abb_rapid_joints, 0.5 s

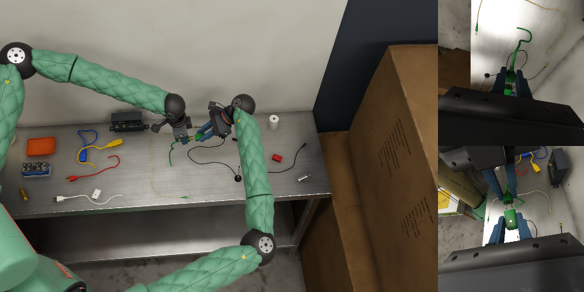R joints 73 30 -64 76 -60 102 97, 836 -80 210, -53 52 -67, 71 71 0, 24. L joints 114 22 -117 99 107 -63 -157, 788 -31 210, 9 -10 -99, 73 68 0, 20. Torso joints 737. Camera 71 -615 1624, 46 27 -85, 53 -85 2
T_ROB_R: MoveAbsJ [73.0,29.7,-63.8,76.3,-60.2,101.6,96.8], vmax, fine, tool0;
T_ROB_R: g_MoveTo 24.2;
T_ROB_L: MoveAbsJ [114.1,22.4,-117.0,99.4,106.6,-63.0,-157.5], vmax, fine, tool0;
T_ROB_L: g_MoveTo 20.3;
Set_torso [736.5];

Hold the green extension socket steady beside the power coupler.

T_ROB_R: g_MoveTo 0.2;
T_ROB_L: MoveAbsJ [113.9,22.0,-116.9,98.7,106.8,-63.3,-157.2], vmax, fine, tool0;
T_ROB_L: g_MoveTo 0.3;
